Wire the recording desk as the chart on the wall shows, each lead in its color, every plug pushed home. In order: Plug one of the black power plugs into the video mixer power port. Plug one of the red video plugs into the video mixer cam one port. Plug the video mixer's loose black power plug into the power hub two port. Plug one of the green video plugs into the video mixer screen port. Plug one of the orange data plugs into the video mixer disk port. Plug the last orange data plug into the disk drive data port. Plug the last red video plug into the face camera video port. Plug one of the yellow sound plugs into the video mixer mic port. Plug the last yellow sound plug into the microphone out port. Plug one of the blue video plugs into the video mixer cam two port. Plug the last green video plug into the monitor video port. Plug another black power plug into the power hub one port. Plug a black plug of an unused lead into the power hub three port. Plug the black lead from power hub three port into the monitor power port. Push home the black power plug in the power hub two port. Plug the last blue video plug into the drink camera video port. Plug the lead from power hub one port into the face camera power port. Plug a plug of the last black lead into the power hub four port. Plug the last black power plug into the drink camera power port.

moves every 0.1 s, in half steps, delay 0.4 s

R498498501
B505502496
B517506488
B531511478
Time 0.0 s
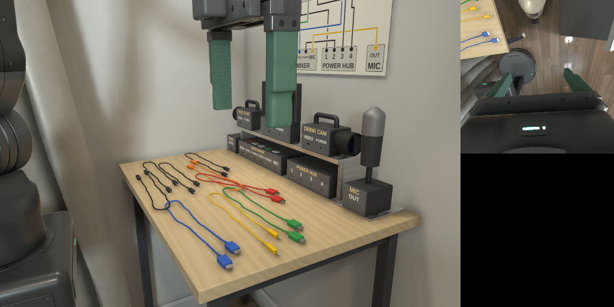C516 R505514331500600500541500409110e426424368

B539514473
B536513475
B525509483
hold
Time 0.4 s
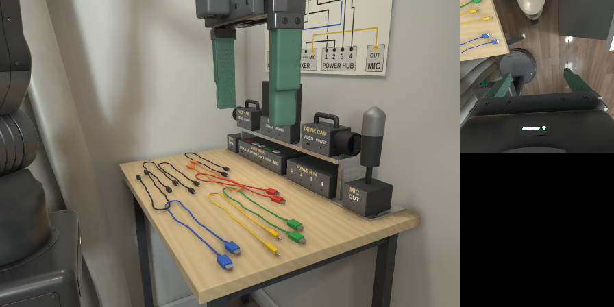C516 R507513331500600500539500408110e428424370

R492498496
hold
hold
hold
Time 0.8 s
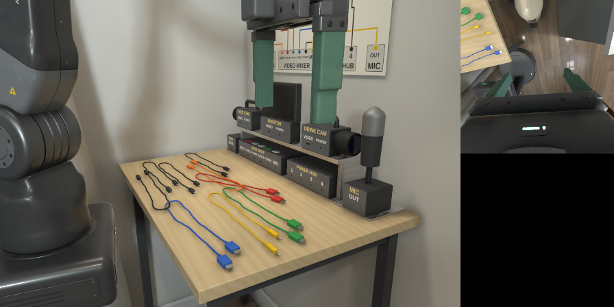C516 R516514335500600500533500406110e440424378

hold
hold
R502502522500500497500
R504504548
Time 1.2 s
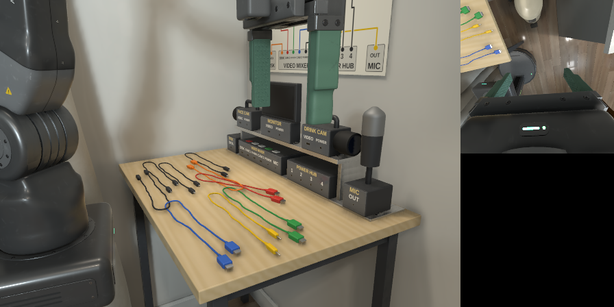C516 R515514334500600500533500406110e440424377

R509506579501498494500
R512510603504498492500
R513514623505498491500
R512514631504496489500
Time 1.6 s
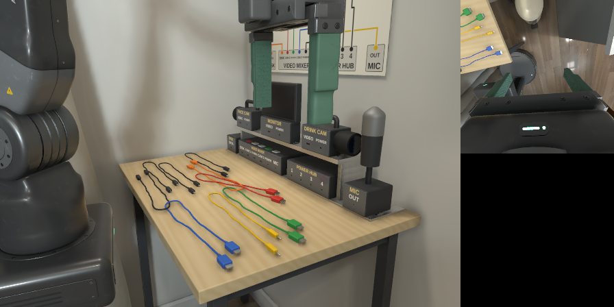C516 R516514337501600500533500406110e439424378

R504514637504496489500
R494514637504498489500
R483516636506498488500
R474516635507496489500
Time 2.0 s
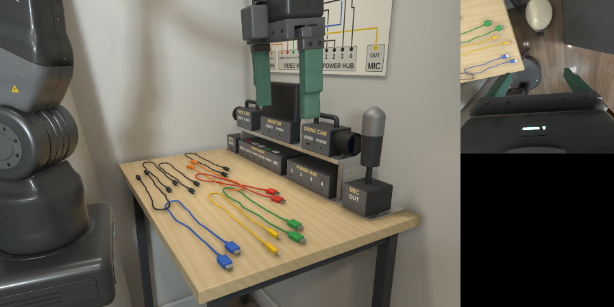C516 R518517360506600502535500406110e434423383

R465516633507496489500
R457518629507498489500
R444516623506498488500
R435516621506496488500
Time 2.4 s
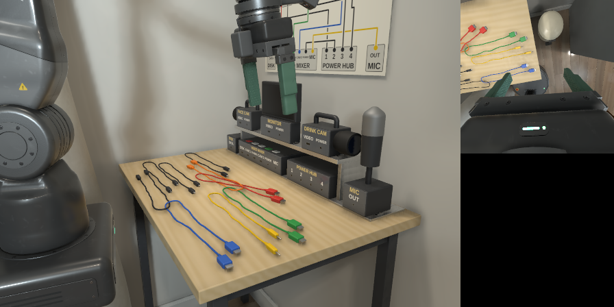C516 R516521390515599505536499407110e426421387

R425518615507496489500
R421518606507496489500
R421516590505496491500
R426514574507496492500
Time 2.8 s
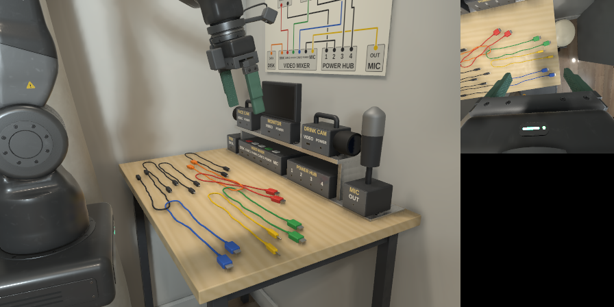C516 R506524417523597508538499408110e418421387

R441512554506498495500
R454508539505498496500
R462506530503498498500
R461506525503498498500
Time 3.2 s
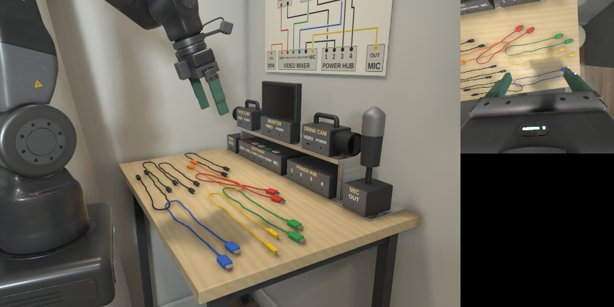C516 R489528439530595512540498409110e413421383

R445510533503498495500
R422514544504498492500
R399516549505496491500
R388518548507496489500
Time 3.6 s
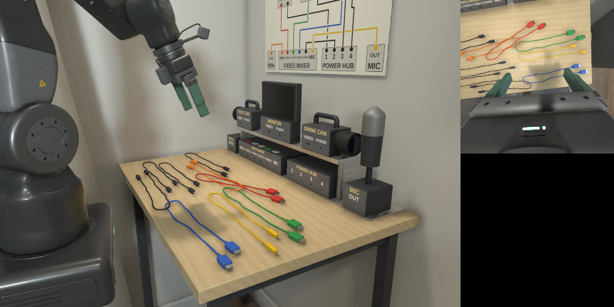C516 R479530447533593515541499409110e413421381

R393518539505496491500
R407516528505496493500
R431512519505498496500
R452508513503498498500
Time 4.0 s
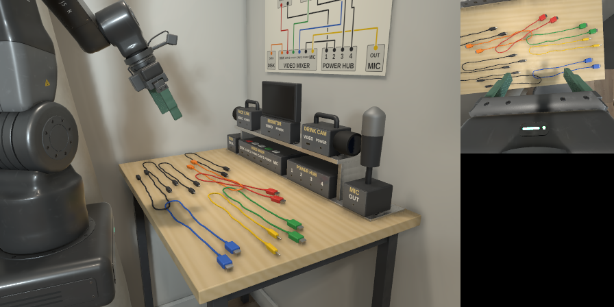C516 R460533457540590518543499410110e415421380

R471506508
R485504504500500500500
hold
hold
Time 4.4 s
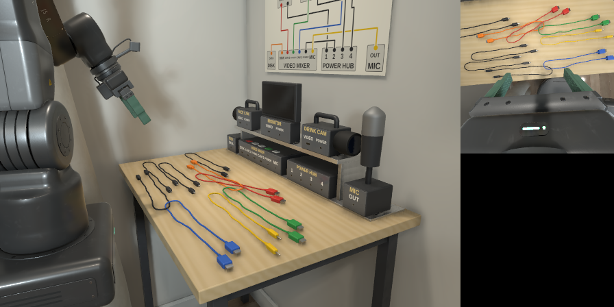C516 R442536462545587522544500410110e416421384

hold
hold
hold
R500502500
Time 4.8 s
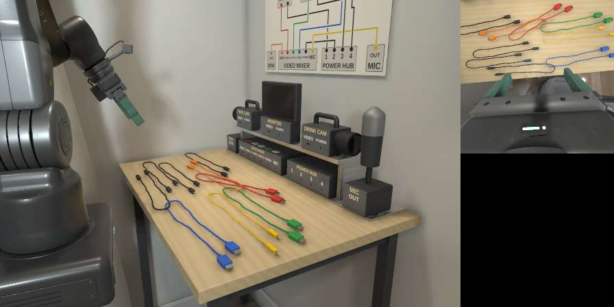C516 R439536463545587522545499410110e416421386

R500514500e500514497
R502530499e502532496
R502542499e500542497
R502550499e499542506
R502552499e497542510
R500546500e500542503
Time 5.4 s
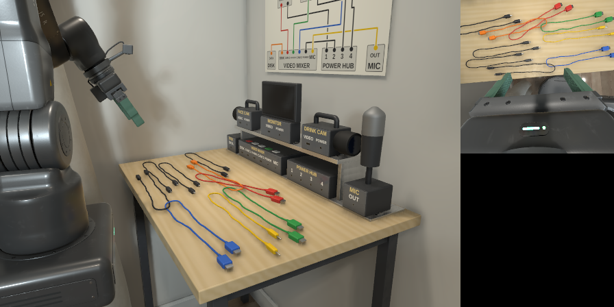C516 R439538463545587522545500411110e415422387

R500544500e500542500
R502544499e500542500
R502540499e500542497
R502540499e502542496
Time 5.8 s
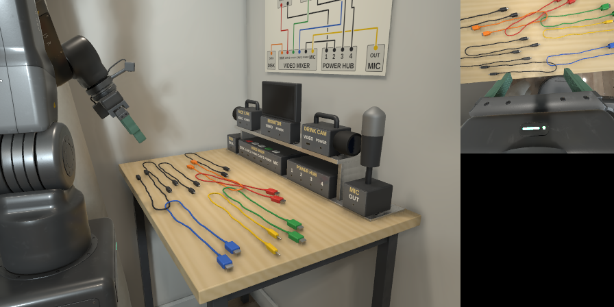C516 R439548463545587522545499411110e415431388

R500538500e502542493
R500528500e503540485
R502512499
hold
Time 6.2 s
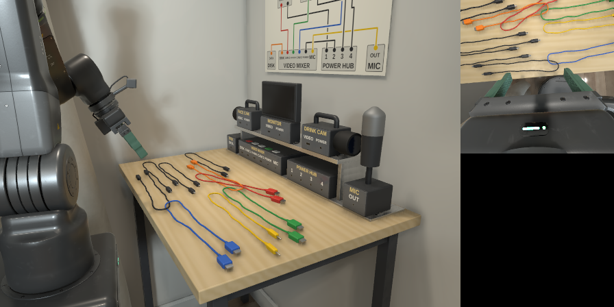C516 R439558463545587522545499411110e415441388

R500500500
hold
hold
R510500510500506500460
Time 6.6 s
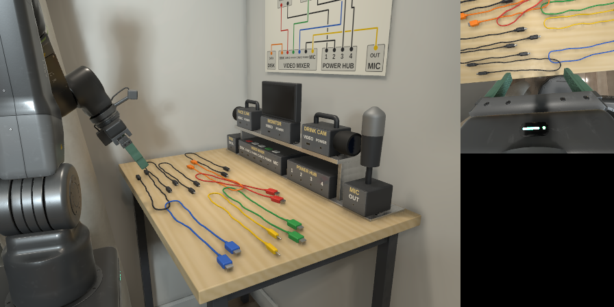C516 R439564463545587522545500411110e416449386

R521500527500516500460
R537502550501528502460
R549506568501540502460
R561506584498550501460
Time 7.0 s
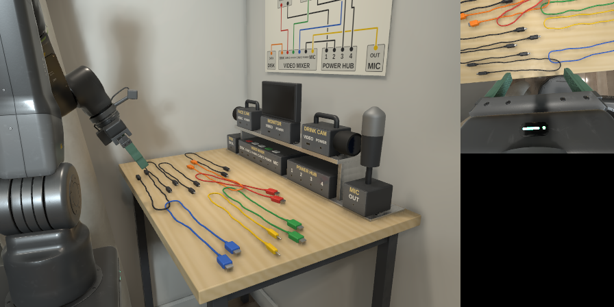C516 R439564463545587522545500411110e416448386

R569506596498554501462
R574508600501556502500
R573510598503558500500
R573514598501558502500
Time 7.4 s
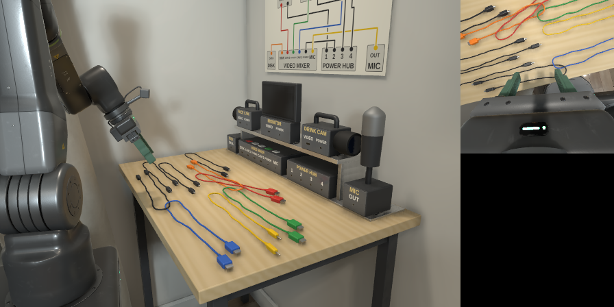C516 R446564473547587513526500403064e414449401

R573518598501558502500
R571522597503558500500
R570522595503556500500
R566524590501552502500
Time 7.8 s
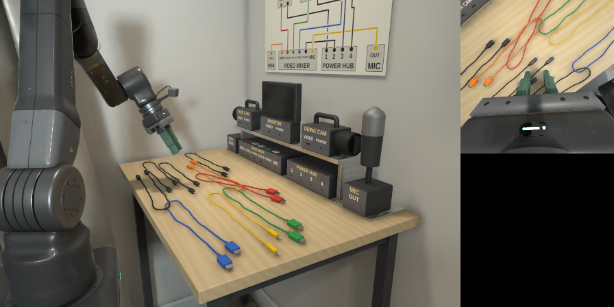C516 R461566495547588492484500401026e417458430

R563522586503550500500
R553518573502542499500
R542516556502532499500
R526516536503522500500
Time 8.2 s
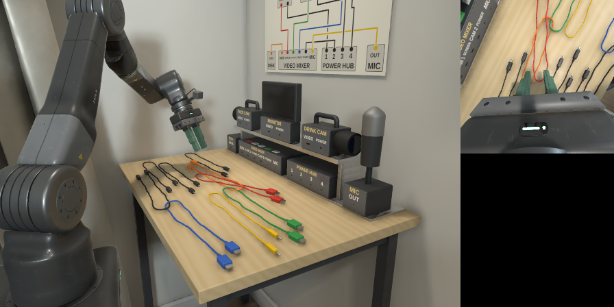C516 R477571516538589473443500418026e427475456

R515516519502512499500
R505514506
R500510500
hold
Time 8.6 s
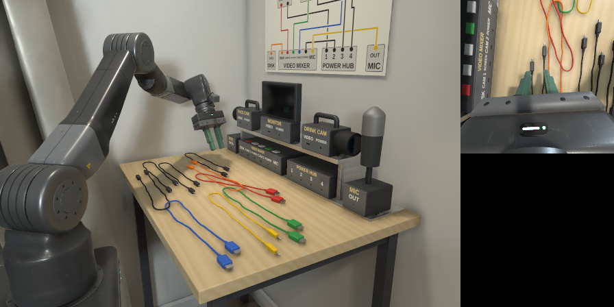C516 R488576533527589463420500440026e437497473

R499498498
hold
hold
hold
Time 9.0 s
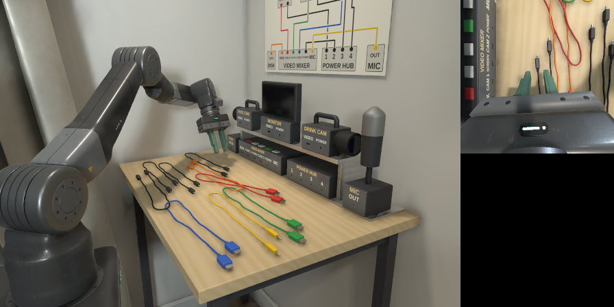C516 R490579535525589462417500445026e439503477

hold
hold
R499496496
R498496494
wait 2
R499498498
R500500497
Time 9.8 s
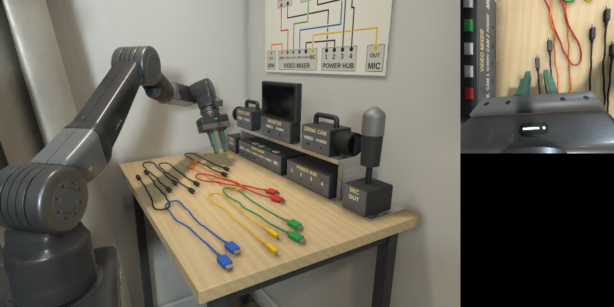C516 R490579535525589462417500445026e439502476

R504514489501502502500
R508532481
R513544477500502500500
R513548477500504500500
R511542479
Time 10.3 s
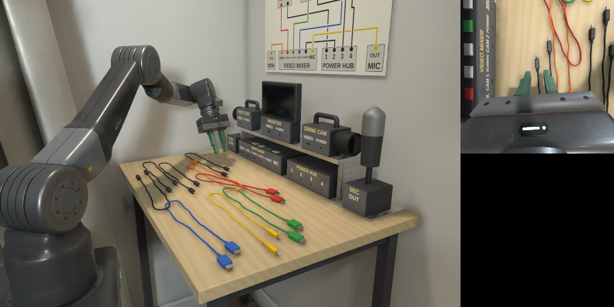C516 R490579535525589462417500445026e439502476

R508530484500500500474
R503514490
R501504494
hold
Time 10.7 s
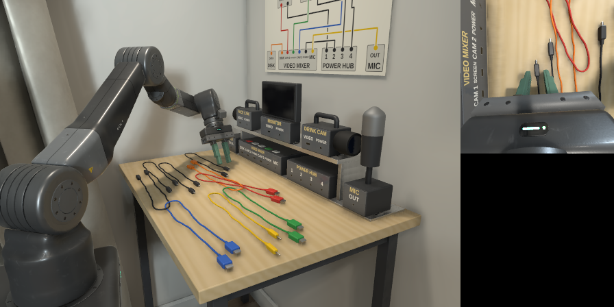C516 R493589531524589462415500447026e441503476

hold
hold
R499494498
R499476498
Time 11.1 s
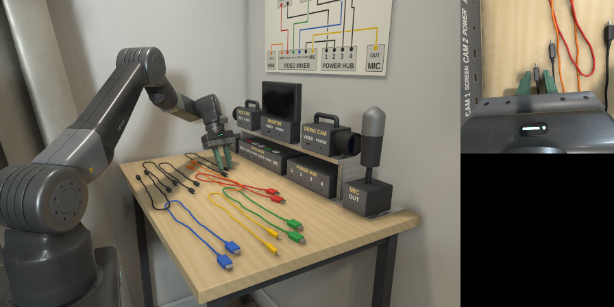C516 R494592529524589461415500447018e442503476

R500458497502498499500
R503448495502490499500
R508452491500480500500
R518470488500464500500
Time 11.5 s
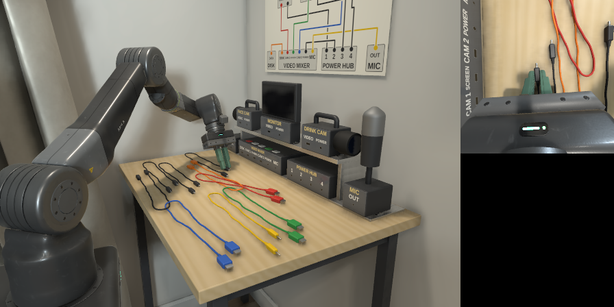C516 R494592529524589461415499447011e442503476

R526490482500450500500
R532498480500440500500
R534500478502434499500
R534500478502432499500
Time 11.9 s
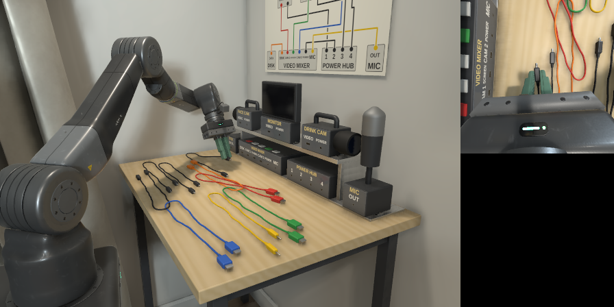C516 R496582528528589465422500437011e441497473

R534500478500432500500
R535500477500434500500
R534500478502434499500
R534498478502434499500
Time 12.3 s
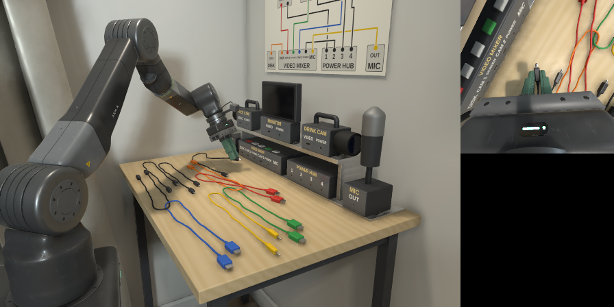C516 R503582524541589481459500409011e441487465

R532500480500438500500
R532504485500448500500
R529508492500460500500
R528514500500474500500
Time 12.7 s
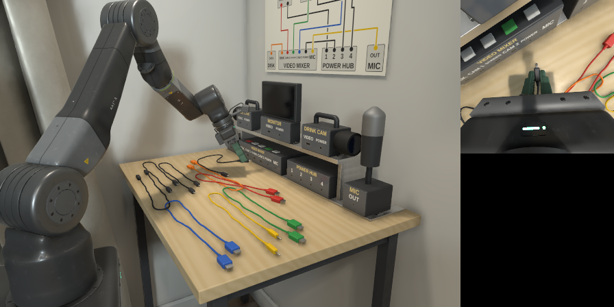C516 R511583520545589504508500400011e443479456

R528518506500488500500
R519516505500496500500
R510508503
R503500500502500499500
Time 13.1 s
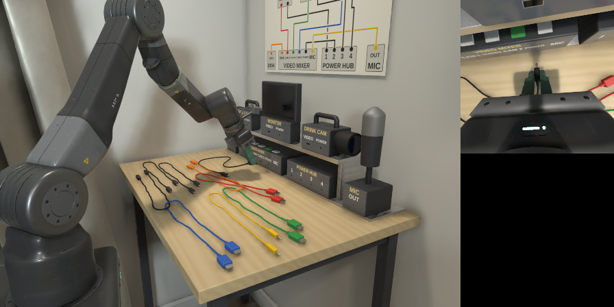C516 R518584518541589520543500410011e448475450

hold
hold
hold
R500498497
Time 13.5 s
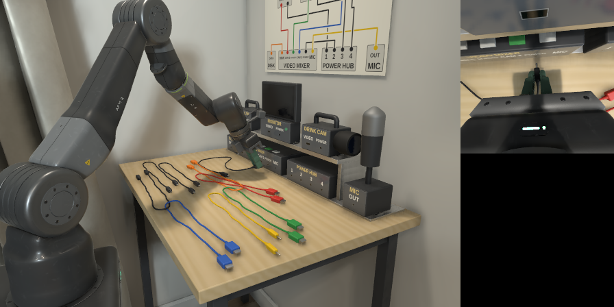C516 R522587519540589521546500411011e452478452

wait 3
R507498502498500501500
R515496506498500504500
R516498508
R515498506
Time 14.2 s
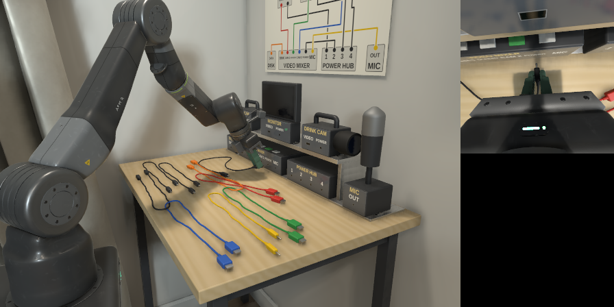C516 R522588519540589521546500411011e452479452

R515498506
R519500508500500497500
R523502510503500495500
R524504511505500493500
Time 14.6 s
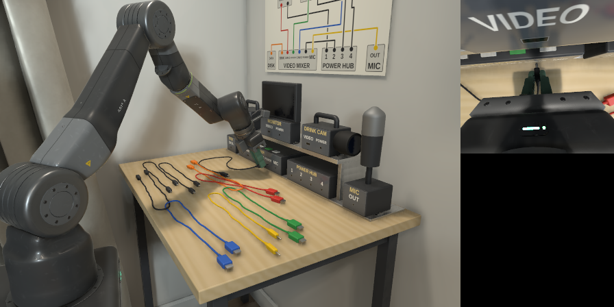C516 R525588521538590520546500411011e453480453

R519504508
R516502508
R507500502502500499500
R498498497500500500500
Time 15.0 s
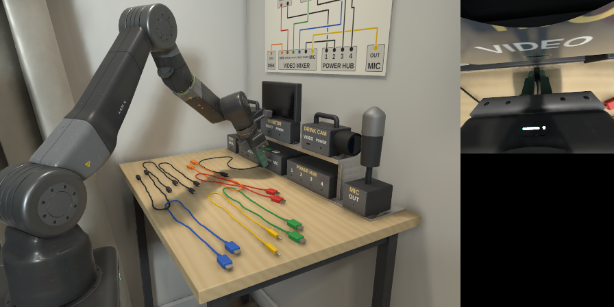C516 R527588522539590520546500411011e455482454

R496498495500500500500
hold
hold
R498498497498500501511
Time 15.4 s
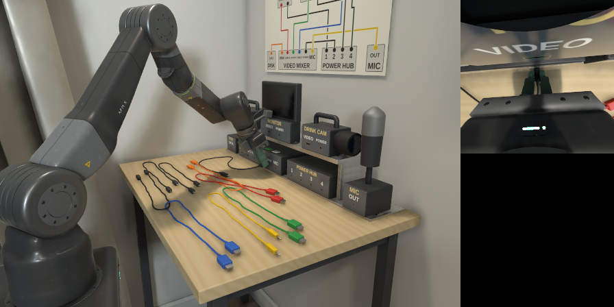C516 R527587522539590520546500411011e455482454

hold
R498498497500500500500
hold
R493488495
R484472490
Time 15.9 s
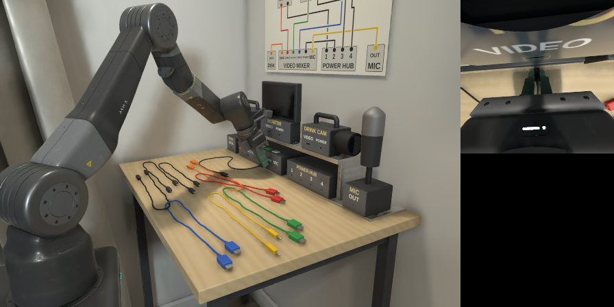C516 R527587522539590520546500411011e455482453

R477460480500504500513
R475458471500512500500
R482466461500526500500
R492480448500540500500
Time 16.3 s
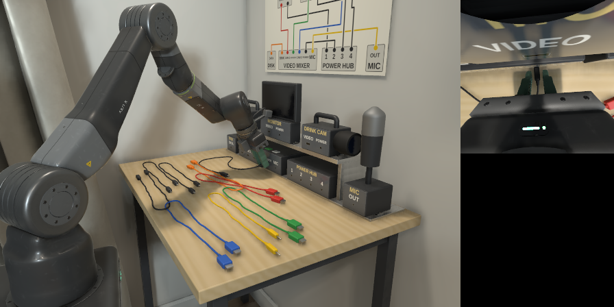C516 R526587521539590520546500411022e454481453

R499490437500552500500
R501492428500562500500
R502494422499566498500
R502492422499566498500
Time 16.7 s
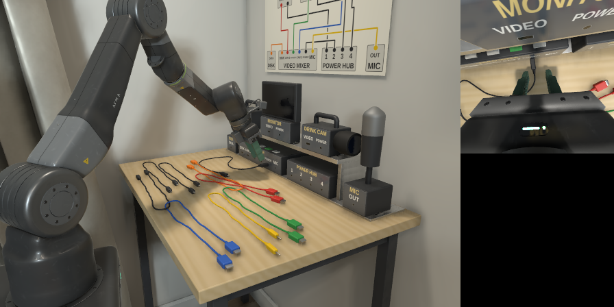C516 R522579516541590516537500407035e449475448

R502492425499566498500
R501492428499564498500
R502494435499556498500
R499494444500546500500
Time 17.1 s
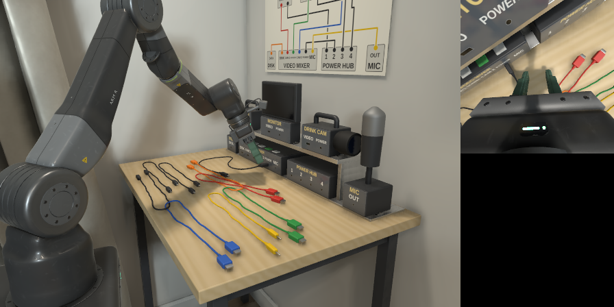C516 R522577501544590497494500400035e448472445

R501500459500534500500
R499508473500522500500
R499512486500512500500
R499510493
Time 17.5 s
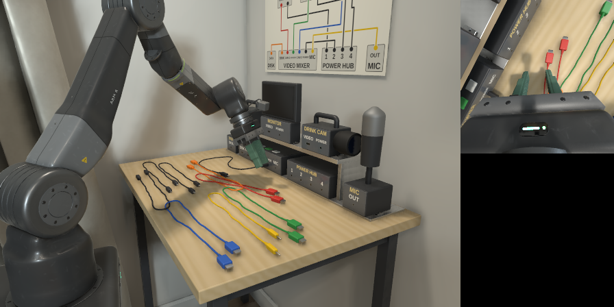C516 R523576486539589477449500414035e450471443

R499506496
hold
hold
hold
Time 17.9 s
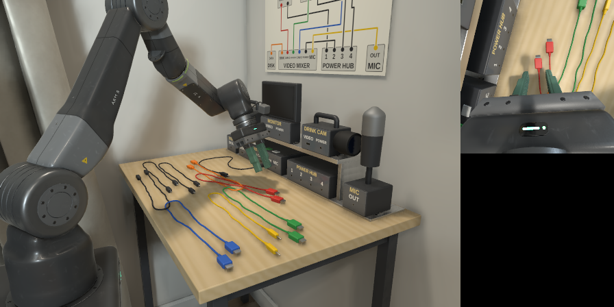C516 R523578480534589471434500425035e452472443

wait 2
R507514492
R513534487
R516546482499502498500
R518548481
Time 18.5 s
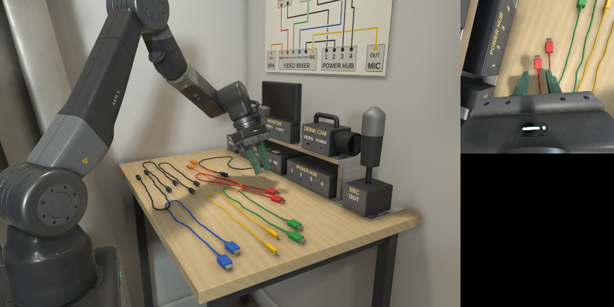C516 R523579479534589470434500425035e452472443

R516542482
R512530486500500500465
R504516492
hold
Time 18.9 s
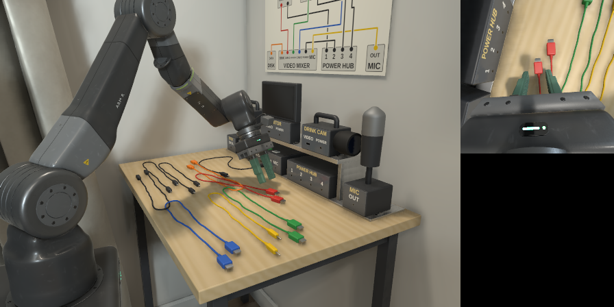C516 R526586477534589469433500426035e455475445

hold
hold
hold
R499494498
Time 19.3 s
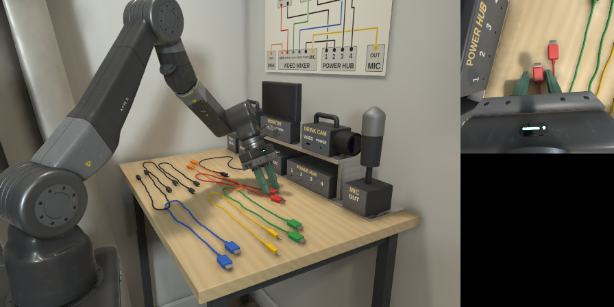C516 R528593475534589469433500426035e459478447

R499478498
R498460501
R494450512501494502500
R488452527500486500500
R479468555500472500500
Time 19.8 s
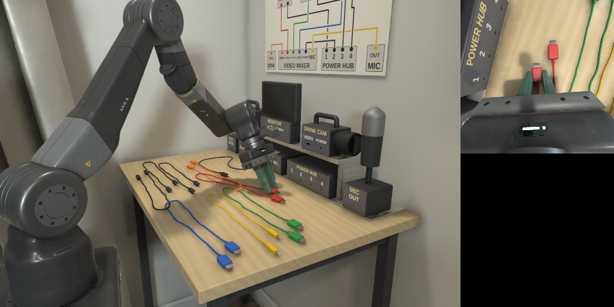C516 R528592475534589469433500426020e459478447

R472488581500460500500
R462498604500450500500
R457502616502444499500
R456502622503442500500
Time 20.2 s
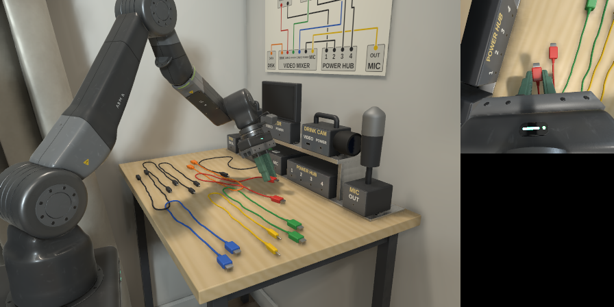C516 R527583478535589471437500422020e455474444

R456500622501440502500
R456500624501440502500
R454502623502440499500
R458500615502444499500
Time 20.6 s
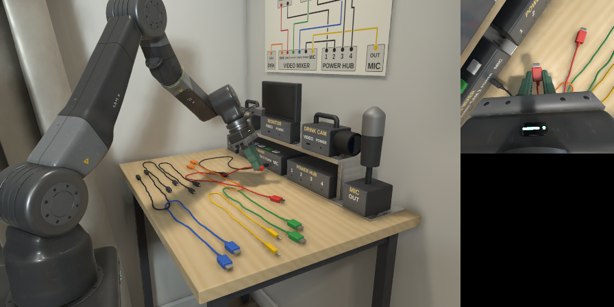C516 R519582500543589485468499405020e449476450

R465500604503450500500
R476506585501460502500
R489510567501470502500
R505514542503482500500
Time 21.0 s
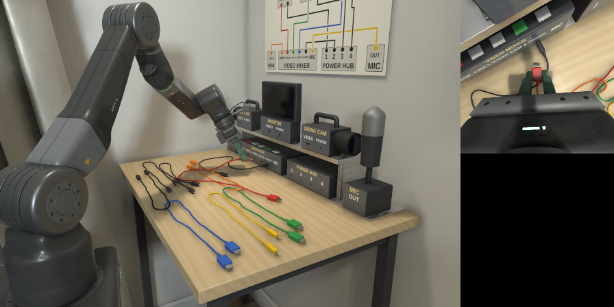C516 R510583527545589505513499401020e443481458

R517516522502492499500
R516514510
R508508504
hold
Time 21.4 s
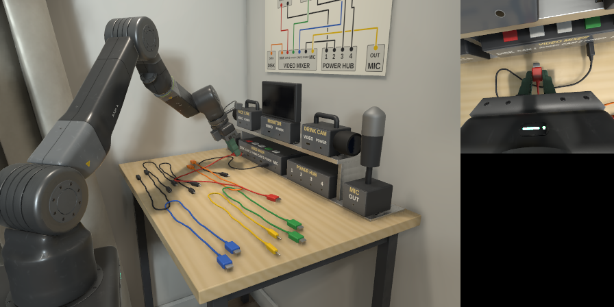C516 R504584547541589519542500409020e442487465

hold
hold
hold
hold
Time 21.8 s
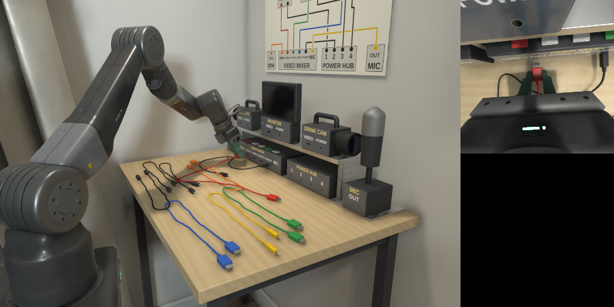C516 R507588550541589521546500411020e444491468

hold
R504498502
R508498504500500503500
R511498504
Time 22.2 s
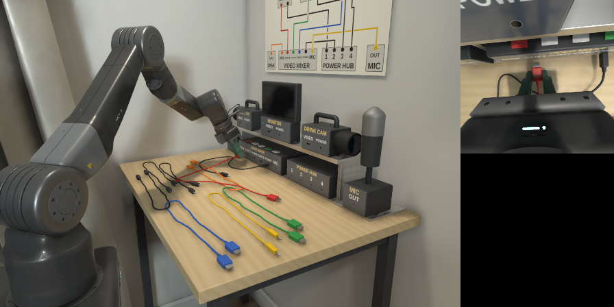C516 R507587550541589521546500411020e444491468

R512498503500500500500
R517498505
R518500506502500496500
R522502508
R524502511503500495500
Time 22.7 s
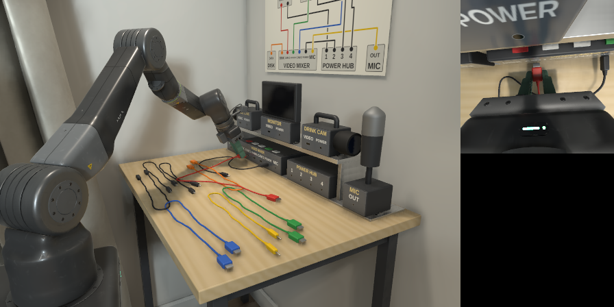C516 R509587551539590520546500411020e445493468

R519502508
R515502506
R507500502502500499500
R498496497501500502500
